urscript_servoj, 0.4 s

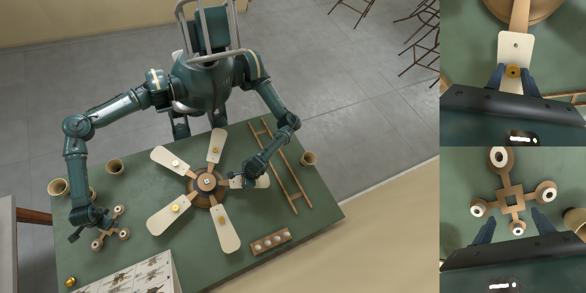R joints 107 74 -123 70 -79 76 38, 436 -577 61, 0 0 -100, -70 -71 0, 74. L joints 78 15 -74 84 77 -102 133, 488 34 111, 0 1 -100, -92 38 1, 37. Torso joints 327. Base. Camera 653 -261 1024, -36 25 -90, 37 92 11
servoj([1.8636, 1.2941, -2.1539, 1.2182, -1.3875, 1.3206, 0.6581]) # right
rq_move(83) # right
servoj([1.3667, 0.2678, -1.2931, 1.4631, 1.3431, -1.7789, 2.3212]) # left
rq_move(169) # left
set_torso([0.327])
set_base([0.000, 0.000, 0.0000])

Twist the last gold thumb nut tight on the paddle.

servoj([1.3582, 0.2683, -1.2801, 1.4620, 1.3401, -1.7836, 2.4176]) # left
rq_move(255) # left
